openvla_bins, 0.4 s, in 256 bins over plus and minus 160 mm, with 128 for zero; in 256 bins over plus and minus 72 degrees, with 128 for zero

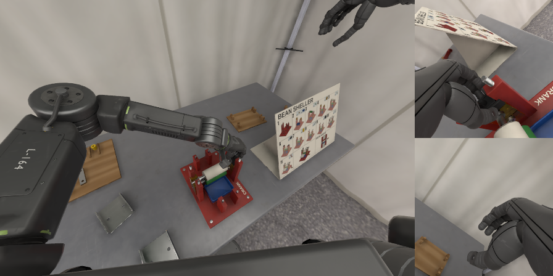R 314 -262 361, -12 41 90, -41 -85 33, 35, tips 12 15 104, 18 63 105, 3 63 105, -11 64 102, -23 65 92. L 99 76 526, 2 64 77, -90 34 -27, 21, tips 14 -23 104, 17 -57 105, 4 -57 105, -10 -56 102, -24 -55 92. Base. Camera 1335, 0 -64 -77

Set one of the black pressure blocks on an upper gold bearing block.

128 128 128 128 128 128 111 128 128 128 128 128 128 128 128 128 128 128 128 128 128 128 128 128 128 128 128 128 83 128 136 130 128 123 128 128 124 128 128 125 129 128 126 128 128 128 128
